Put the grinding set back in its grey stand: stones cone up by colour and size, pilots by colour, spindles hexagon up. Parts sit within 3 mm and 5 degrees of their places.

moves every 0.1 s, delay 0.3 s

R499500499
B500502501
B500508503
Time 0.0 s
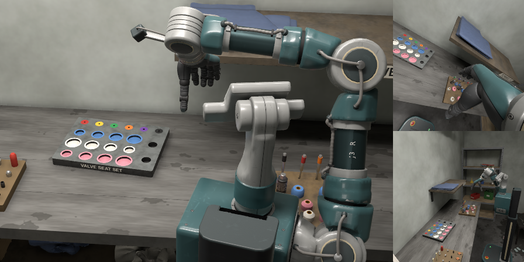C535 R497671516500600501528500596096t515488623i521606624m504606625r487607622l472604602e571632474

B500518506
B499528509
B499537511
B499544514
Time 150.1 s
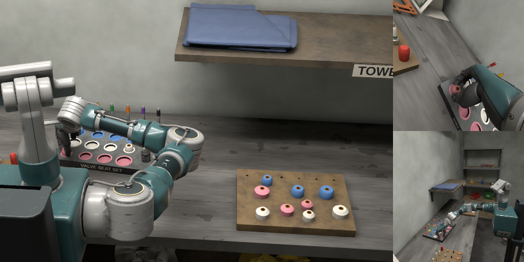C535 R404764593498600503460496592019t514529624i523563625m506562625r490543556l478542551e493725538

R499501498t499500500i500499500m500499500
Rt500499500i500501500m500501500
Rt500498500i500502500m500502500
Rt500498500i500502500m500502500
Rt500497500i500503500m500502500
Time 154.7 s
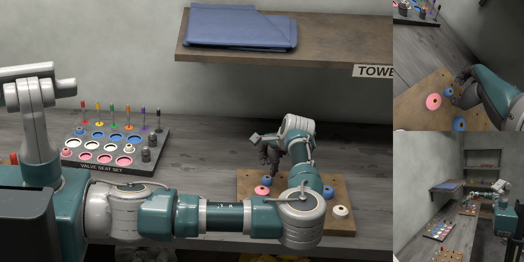C535 R553753560499600505477495597038t515520625i524572625m506573626r490540566l479539560e551706453

R499516499
R499513499
R499508499
hold
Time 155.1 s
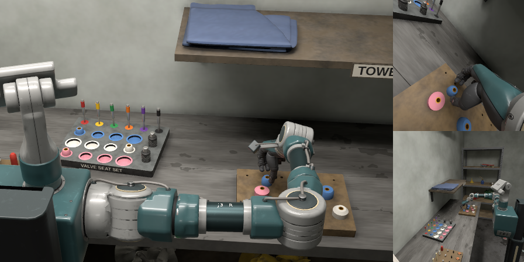C535 R553760560499600505477495597038t515520625i524572625m506573626r490540566l479539560e551706454

hold
hold
hold
hold
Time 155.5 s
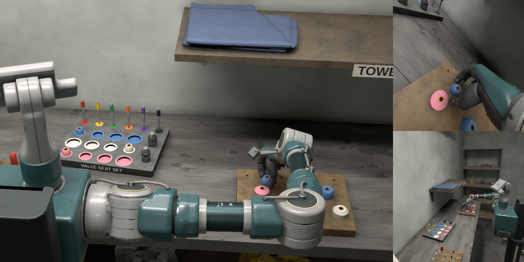C535 R553763560499600505477495597038t515520625i524572625m506573626r490540566l479539560e551706454

hold
R498498499
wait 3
Rt500505500i500495500m500494500
hold
Rt500505500i500495500m500494500
Rt500505500i500495500m500496500
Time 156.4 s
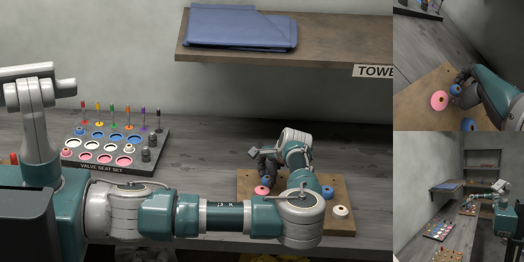C535 R553763560499600505477495597036t515521625i524572625m506572626r490540566l479539560e551706454

Rt500502499i500499499m500498499
Rt501508498i499496499m500496498r500500498l500501499
Rt501515496i499494498m500493497r500500497l501500497
Rt501517495i499493498m500492497l501501497
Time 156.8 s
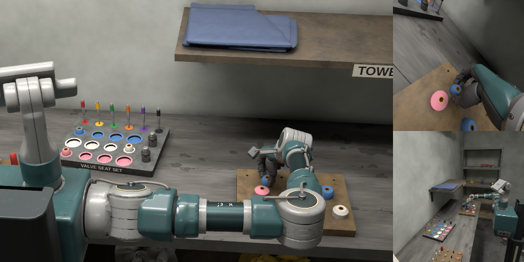C535 R553763560499600505477495597026t515525625i524566626m506566626r490540566l479539560e551706454

Ri499492498m500492497r500500497
Rt501516496m500491497r500500497l501500497
Rl500500498
Rr500500497l500500498
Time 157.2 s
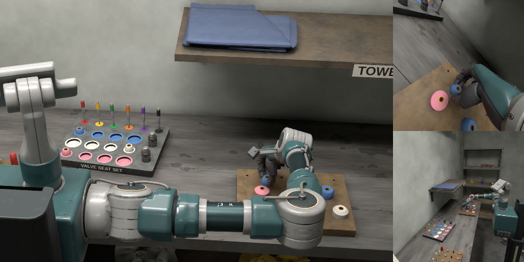C535 R553763560499600505477495597024t515527624i524566625m506566625r490540563l479539557e551706454

Rl500500498
R497493500r500501497l500501498
R493483502
R482477507500498500500
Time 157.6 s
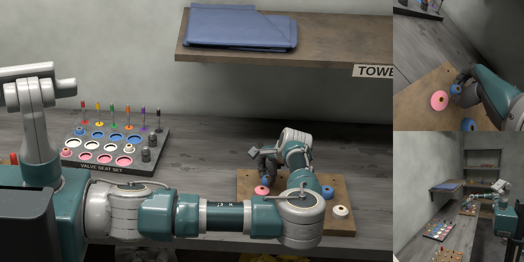C535 R553763560499600505477495597024t515527624i524566625m506565625r490540560l479540554e551706454

R466480513500496500500t501515496m500492497r499501498l500501498
R453486518500495500500
R447491520500494500500
R446495520500494500500i499493498r500502499l500501500
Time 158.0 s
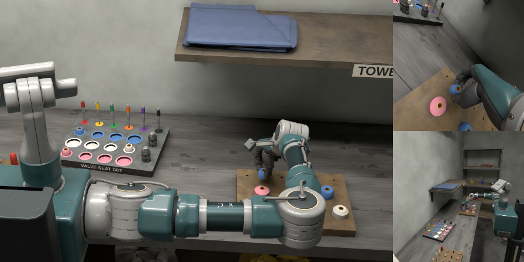C535 R546756563499600505475495597024t515527624i524566625m506565625r490541557l479541552e551707456

R446497521500494500500e498507530
R446498521501494500500e497505533
R445497521501494500500
R445497521500494500500
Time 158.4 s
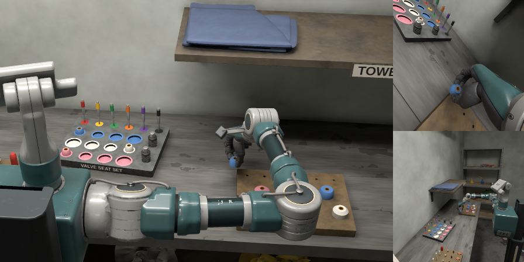C535 R525754572498600504467495594024t515527624i524566625m506565625r490543556l478542551e550710467

R445497521500494500500
R445497521501494500500
R445497520501494500500
R445497521500494500500
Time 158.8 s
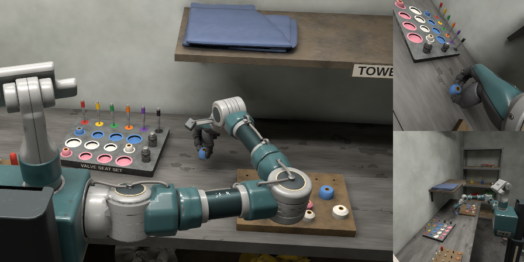C535 R505753580498600504459496591024t515527624i524566625m506565625r490543556l478542551e548712478

R446497521500494500500e478502543
R445497521500493500500
R446497521501493500500
R445497520501494500500
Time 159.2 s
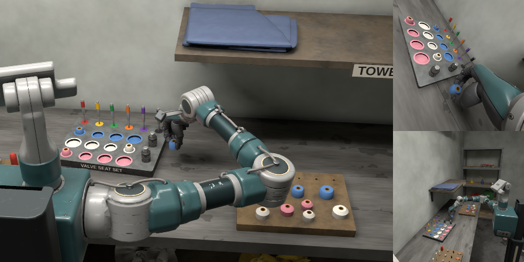C535 R483752589498600504452496587024t515527624i524566625m506565625r490543556l478542551e542716496

R445497520501494500500
R445497520500494500500
R445497521500494501500e461499535
R446498521500494501500e460497532
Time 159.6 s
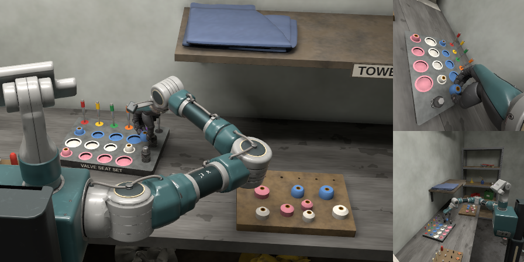C535 R458751599498600504443496582024t515527624i524566625m506565625r490543556l478542551e528717517

R447499521501494500500
R452504521501494500500
R459512523501495500500
R472520521500497500500
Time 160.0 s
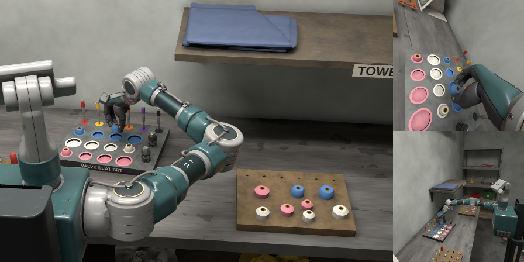C535 R439750607497600503437496577024t515527624i524566625m506565625r490543556l478542551e516716527

R487523516
R497517509501499500500
R500508503
hold
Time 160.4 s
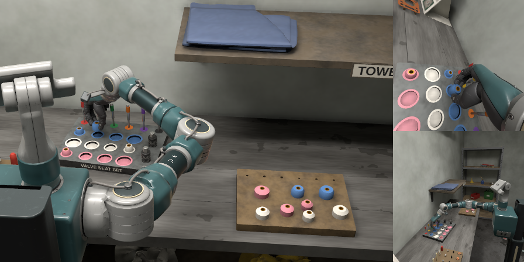C535 R424757617498600503432496573024t515527624i524566625m506565625r490543556l478542551e497719537

R499499499
hold
hold
hold
R500500499
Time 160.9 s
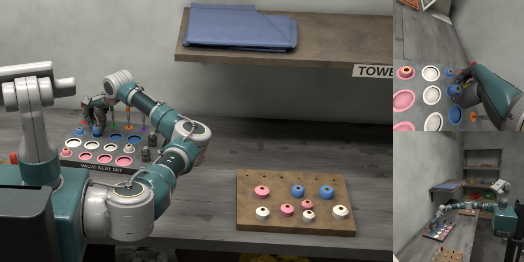C535 R425759619497600504431495573024t515527624i524566625m506565625r490543556l478542551e497720537

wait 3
R499502499
R499505499t502515496
R499506499
R499506499
R499506499
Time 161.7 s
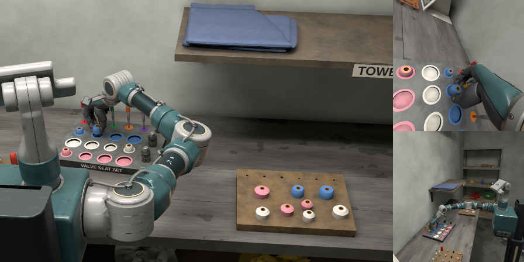C535 R425760619497600504432495573024t515527624i524566625m506565625r490543556l478542551e497721537

R499506498
hold
hold
hold
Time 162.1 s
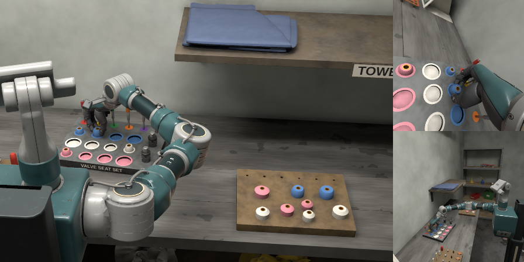C535 R425762619497600504432495573024t516527624i524566625m506565625r490543556l478542551e497722537

hold
hold
hold
hold
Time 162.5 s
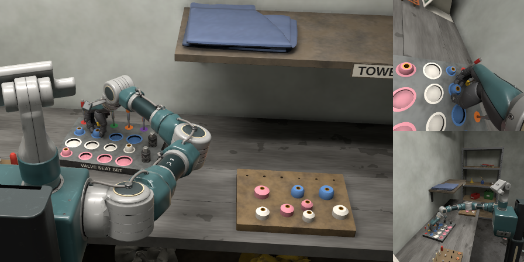C535 R425763619497600504432495573024t516527624i524566625m506565625r490543556l478542551e497723537

R499500499t501510498i499495499m499495499
Rt500502500i500499500m500499500
R499501499t500499500i500501500m500501500
Rt500499500i500501500m501501500
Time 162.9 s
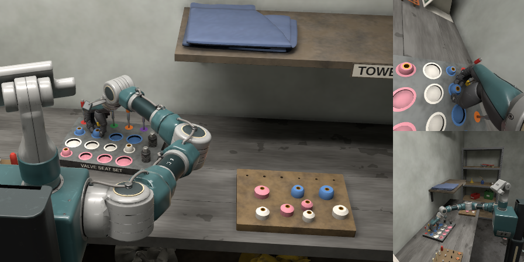C535 R425763619497600504432495573024t516527624i524566625m506565625r490543556l478542551e497723537

Rt500498500i500502500m500502500
Rt500497500i500502500m500502500
R499500499t500494500i500505500m500506499r500499502l500499501
R499499499t499493500m500505499r500496504l501498505
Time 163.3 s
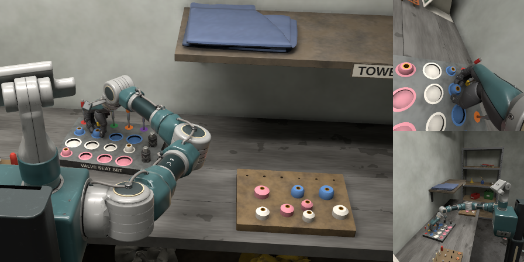C535 R425763619497600504432495573027t516526624i524568625m507567626r490543556l478542551e496723537

R499498499t499493500i499503500m500503500r500499505l500499503
R499495499r500499503l501498505
R500486498500501500500t499500500r500501504l501499504
R503477497t500502500e504485501
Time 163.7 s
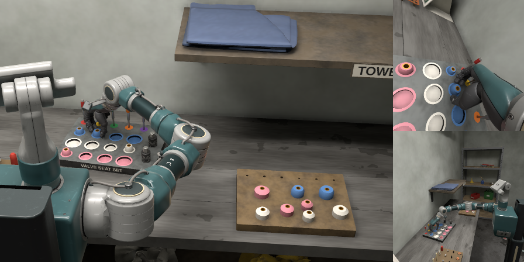C535 R425763619498600504432496573035t516522624i524572625m507572625r490542558l478541553e496723537

R511469493500503500500r500501503e513482497
R521465488500506500500r500500502l500500502
R533473480500510500500
R542485475500513500500r500499501
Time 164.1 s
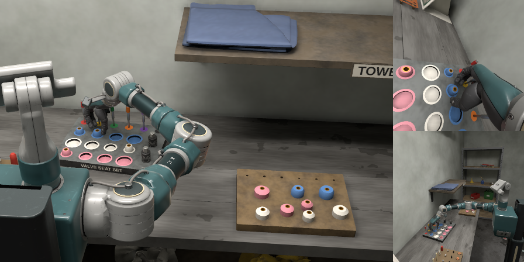C535 R426757618497600504432496574039t515520624i523573625m507573626r490541563l479539558e499718537

R548496473500515500500r500499501
R549499473500515500500
R548501472499515500500e540496468
R548501471499515500500
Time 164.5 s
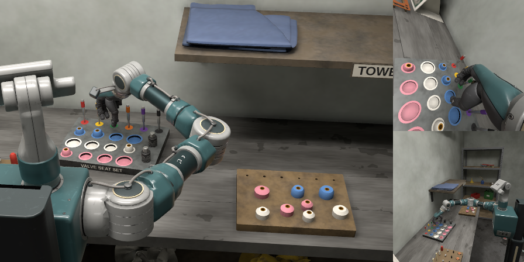C535 R440748610498600504444495583038t515520624i523573625m506573626r490541565l479539560e515715528

R549500472500514500500
R549500472500514499500
R549501472499515499500
R548501472499515500500
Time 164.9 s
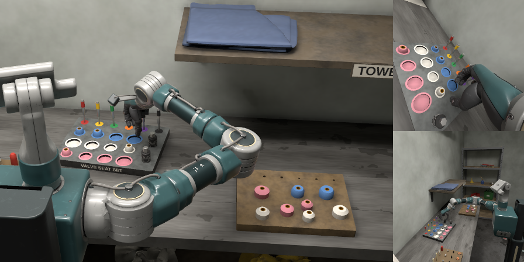C535 R458748600498600504461495592038t515520624i523573625m506573626r490540566l479539560e528714517

R549501472500515500500
R549501472500515500500
R549501472500514500500e518492456
R549501472499514499500
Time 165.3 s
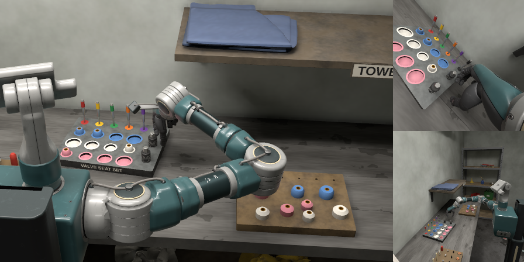C535 R481749587498600505483495598038t515520624i523573625m506573626r490540566l479539560e542714496

R549501472499515499500
R548502472500515500500
R548501472500515500500
R549500471500515500500
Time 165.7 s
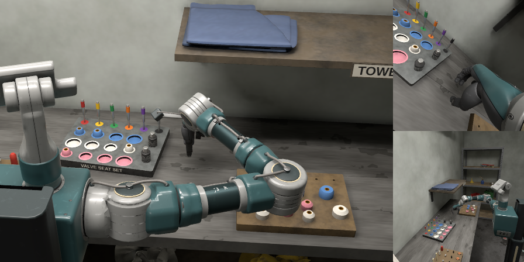C535 R502750575499600505504495600038t515520624i523573625m506573626r490540566l479539560e549711478

R549500472499514500500
R549501472500514500500
R548501472500515499500
R549501472500515499500e498495466
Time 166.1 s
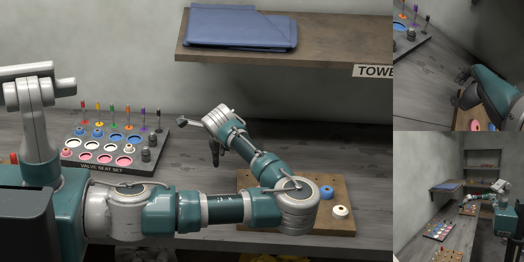C535 R520751565499600505523495597038t515520624i523573625m506573626r490540566l479539560e551708464

R549500472499515500500
R549501472500515500500
R548501472500515500500
R548501472500515500500
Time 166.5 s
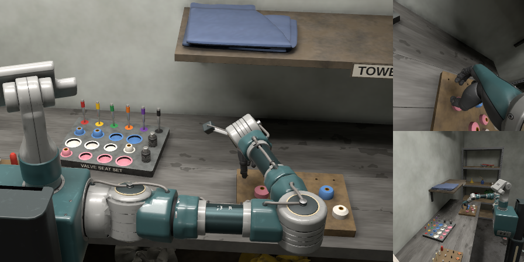C535 R543752553500600505545495589038t515520624i523573625m506573626r490540566l479539560e550705445

R547500473499514500500
R544501474499513499500
R534501480500510499500
R524502485500508499500e498502493
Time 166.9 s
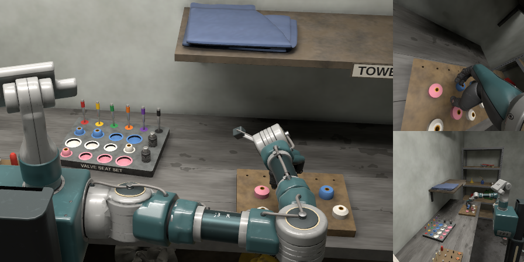C535 R563752541500600505563496578038t515520624i523573625m506573626r490540566l479539560e547702435

R512501493e499502496
Re500502499
R499499500500500500500
hold
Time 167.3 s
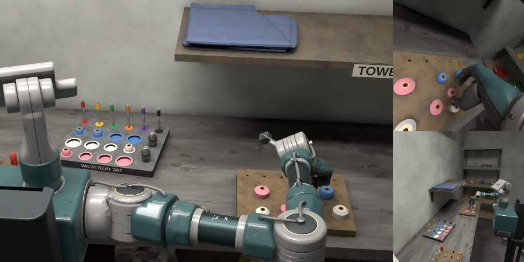C535 R576753533501600504573496569038t515520624i523573625m506573626r490540566l479539560e546702432

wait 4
R498499500
hold
hold
hold
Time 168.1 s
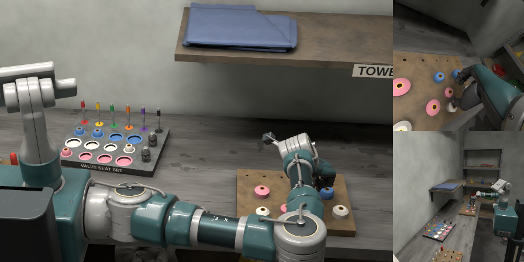C535 R577753534501600504573496568038t515520624i523573625m506573626r490540566l479539560e546702432

R499507500
R499514500
R499519500
R498518499
R498516499
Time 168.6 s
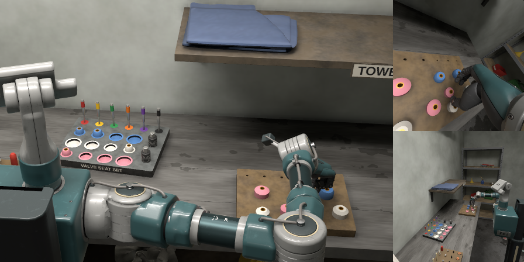C535 R576756534501600504573496568038t515520624i523573625m506573626r490540566l479539560e546702432

R498513499
R499508500
hold
hold
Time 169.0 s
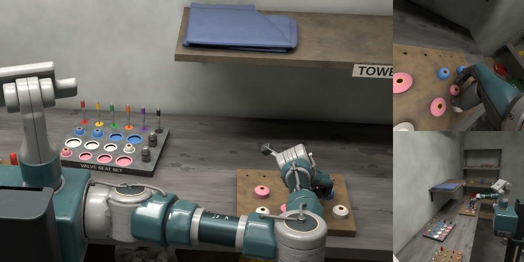C535 R576763534501600504573497568038t515520624i523573625m506573626r490540566l479539560e546702433

hold
Rt500504500i500495500m500495500
hold
Rt500504500i500495500m500494500
Rt500503500i500495500m500495500
Rt500503500
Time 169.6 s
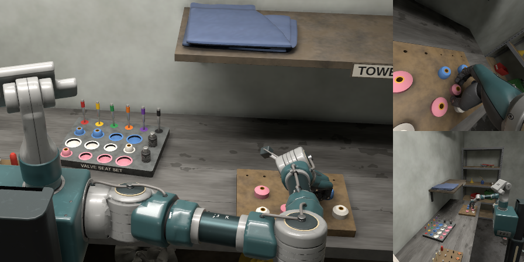C535 R576764534501600504573496568036t515521624i523572625m506572626r490540566l479539560e547702433

Rt500501500i500499500m500498499
Rt500508498i500497499m500496498r500500499l500500498
Rt501515496i499494498m499493497r500500497
Rt501517496i499493498m499492497l501500497
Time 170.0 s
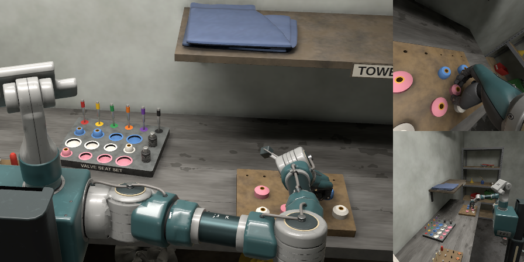C535 R576764534501600504573496568027t515524624i524566626m507566626r490540566l479539560e547702433

Rt501517496i499492498m500491497r500500497
Rt501516496m500491497r500500497l501501497
hold
Rr500500497l500500498
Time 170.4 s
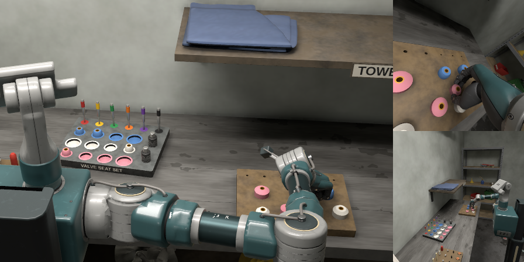C535 R576764534501600504573496568024t515526624i524565625m506566625r490540563l479539558e547702433

R498493500l500500498
R495482501500499500500r500501497l500500498
R485474504500497500500
R470474510500494500500l500501498
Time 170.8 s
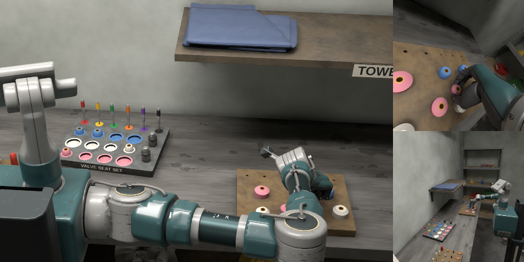C535 R576764534501600504573497568024t516526624i524565625m506565625r490540560l479540555e547702433

R456481515500491500500r499501498
R447490518500489500500
R444497519500489500500
R444499519500489500500r500502499l500501499
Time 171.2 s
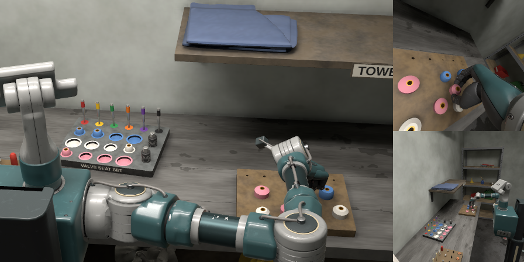C535 R571755536501600504570496571024t516526624i524565625m506565625r490541557l479540553e546701433

R444499519500488500500
R444499519500488500500
R444500518500488500500
R444500518500489500500
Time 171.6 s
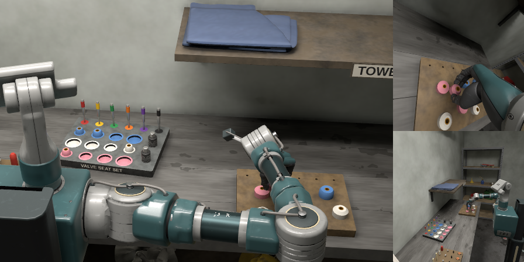C535 R546753545501600504557496582024t516526624i524565625m506565625r490543556l478542551e549703441

R444500518500489500500
R444499519500488501500
R444499519500488501500
R444499519500489500500
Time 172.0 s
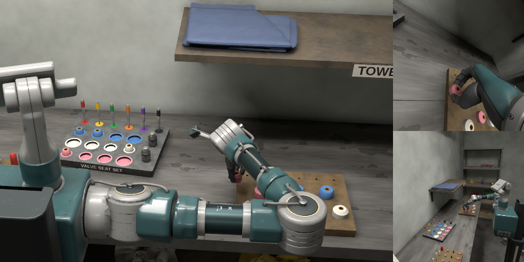C535 R524753552501600504542496591024t516526624i524565625m506565625r490543555l478542551e551707456

R443499518501489500500e493508547
R443499518501488500500e489504548
R444499518500488500500
R444500518500489500500
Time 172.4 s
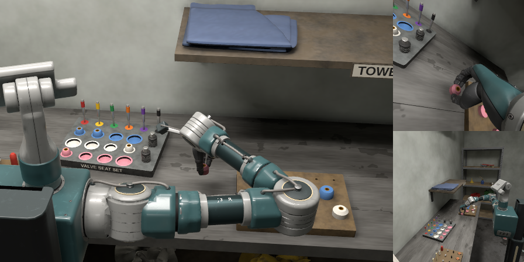C535 R504753560500600504529497596024t516526624i524565625m506565625r490543555l478542551e550711470

R444499518500489501500
R444499518500489501500
R444499518500488500500e474504544
R444499518501488500500e469503543
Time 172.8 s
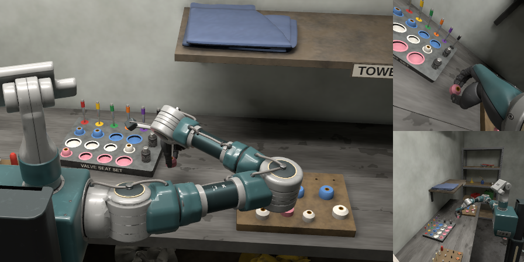C535 R481753568500600504513496599024t516526624i524565625m506565625r490543555l478542551e544713491

R444499518501488500500e466502541
R444500518500489500500e465504538
R444500518500489500500e462503536
R444499518500489500500t500516496m500492497e461501533
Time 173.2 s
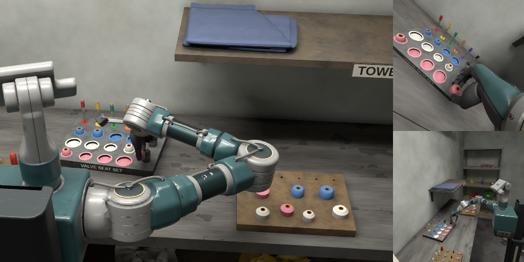C535 R459752576499600504496496600024t516526624i524565625m506565625r490543555l478542551e533715510

R447502517501489501500e462502528
R450507516501490501500e465504523
R461514512500492500500e470508517
R475519507500495500500
